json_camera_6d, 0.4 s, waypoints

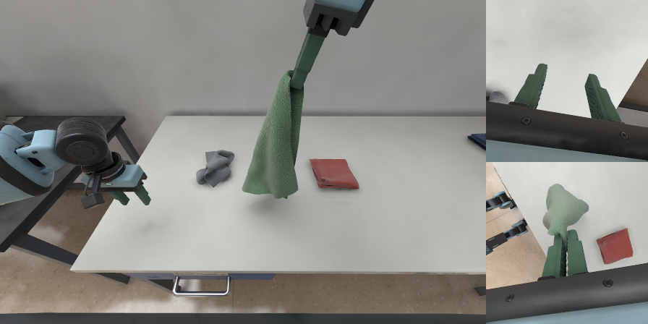R 92 -139 276, -16 63 76, 20 -73 65, 4. L -299 106 462, 1 70 72, -100 0 0, 51. Base. Head 0 46. Camera 1318, 0 -70 -72
{"right": {"position": [0.092, -0.139, 0.276], "rotation": [-0.967, -0.254, 0.010, 0.200, -0.735, 0.648], "gripper": 0.004}, "left": {"position": [-0.299, 0.106, 0.462], "rotation": [-0.001, 0.718, -0.697, -1.000, 0.003, 0.005], "gripper": 0.051}, "base": [0.000, 0.000, 0.000], "head": [0.001, 0.798]}

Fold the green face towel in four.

{"right": {"position": [0.063, -0.134, 0.273], "rotation": [-0.891, -0.422, 0.169, 0.429, -0.655, 0.622], "gripper": 0.003}, "left": {"position": [-0.299, 0.106, 0.462], "rotation": [-0.001, 0.717, -0.697, -1.000, 0.003, 0.005], "gripper": 0.051}, "base": [0.000, 0.000, 0.000], "head": [0.001, 0.799]}
